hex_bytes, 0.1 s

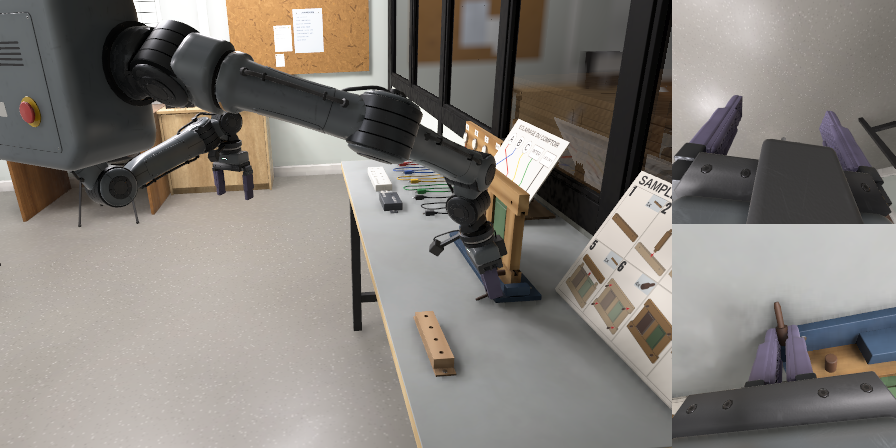R 315 553 981, 31 95 1, -4 0 100, 12. L -312 466 1445, 0 100 0, 87 0 -50, 94. Base. Camera 578, -1 37 93, 100 4 0

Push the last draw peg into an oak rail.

7C080073E800800800FF1800800800800800800000800800800
